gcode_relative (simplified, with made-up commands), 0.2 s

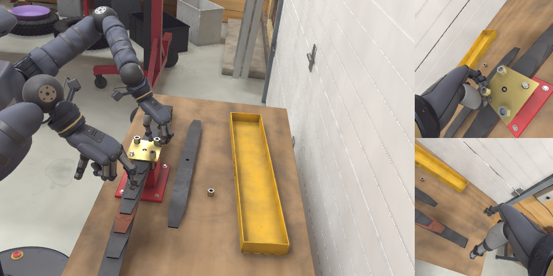R 491 -289 320, 0 0 -100, 100 0 0, 96, tips 15 -12 123, 23 106 124, 6 106 125, -10 40 66, -21 39 60. L 516 146 148, 0 0 -100, -93 36 0, 27, tips 15 -26 125, 24 -68 125, 7 -68 125, -10 -40 65, -21 -40 59. Base. Camera 731 -984 892, -4 85 -53, 99 10 8

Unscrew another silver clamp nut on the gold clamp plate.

T2 G91 G1 X0.0 Y-0.5 Z0.4 A0.3 B-0.2 C-16.4 S27.4
T2 M100 (little) 0.4 1.0 1.5
